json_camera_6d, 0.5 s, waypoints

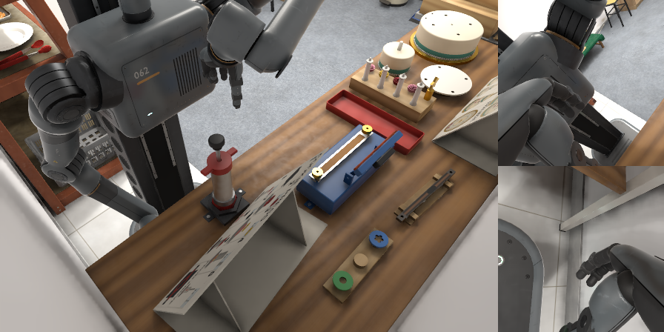R -344 363 1334, -28 29 92, 6 96 -28, 66, tips 16 5 124, 27 88 125, 6 88 125, -13 40 67. L -46 -167 787, 3 63 77, 42 69 -59, 78, tips 17 0 124, 28 -95 125, 6 -94 125, -13 -41 65. Base. Camera 1621, -2 -64 -77
{"right": {"position": [-0.344, 0.363, 1.334], "rotation": [0.960, 0.023, 0.281, 0.060, 0.957, -0.284], "gripper": 0.066, "thumb": [0.016, 0.005, 0.124], "index": [0.027, 0.088, 0.125], "middle": [0.006, 0.088, 0.125], "ring": [-0.013, 0.040, 0.067]}, "left": {"position": [-0.046, -0.167, 0.787], "rotation": [0.906, -0.345, 0.245, 0.422, 0.692, -0.585], "gripper": 0.078, "thumb": [0.017, 0.000, 0.124], "index": [0.028, -0.095, 0.125], "middle": [0.006, -0.094, 0.125], "ring": [-0.013, -0.041, 0.065]}, "base": [0.000, 0.000, 0.000]}

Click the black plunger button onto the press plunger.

{"right": {"position": [-0.344, 0.363, 1.334], "rotation": [0.960, 0.023, 0.280, 0.060, 0.957, -0.284], "gripper": 0.067, "thumb": [0.016, 0.005, 0.124], "index": [0.028, 0.088, 0.125], "middle": [0.006, 0.088, 0.125], "ring": [-0.013, 0.040, 0.067]}, "left": {"position": [-0.042, -0.181, 0.794], "rotation": [0.906, -0.348, 0.241, 0.422, 0.697, -0.579], "gripper": 0.080, "thumb": [0.017, 0.001, 0.124], "index": [0.028, -0.096, 0.125], "middle": [0.006, -0.095, 0.125], "ring": [-0.013, -0.040, 0.067]}, "base": [0.000, 0.000, 0.000]}
